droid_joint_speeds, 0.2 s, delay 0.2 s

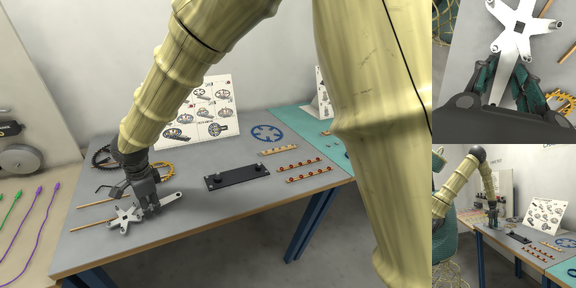R joints 145 -14 50 112 -31 -39 128, 491 234 873, 0 0 -100, 81 58 0, 42. Torso joints 518. Base. Camera 138 5 1382, 81 5 -59, 6 -100 0

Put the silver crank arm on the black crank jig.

[0.00, 0.00, 0.01, 0.00, -0.01, 0.00, -0.03, 0.98, 0.000, 0.000, 0.000, 0.00]
